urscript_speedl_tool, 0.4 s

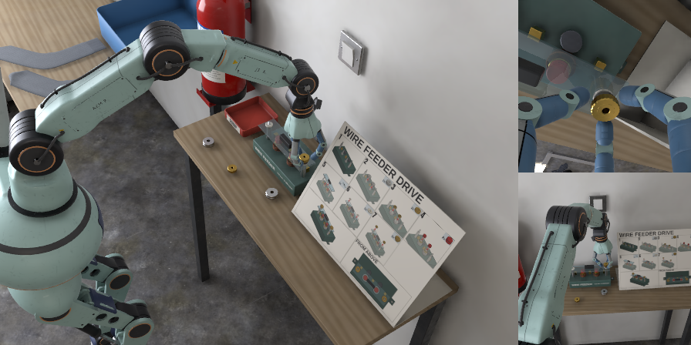R 130 1238 1209, 9 99 -9, 51 -12 -85, 33, tips 0 -25 147, 21 12 147, -21 12 147. Base. Camera 1361, 0 73 68, 100 -1 0

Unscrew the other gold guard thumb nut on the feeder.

speedl(in_tool([0.000, 0.000, 0.000, 0.00, 0.01, 0.87]), a=5)
rq_move(197)
set_thumb([0.000, 0.000, 0.000])
set_index([0.000, 0.000, 0.000])
set_middle([0.000, 0.000, 0.000])
set_base([0.000, 0.000, 0.000])
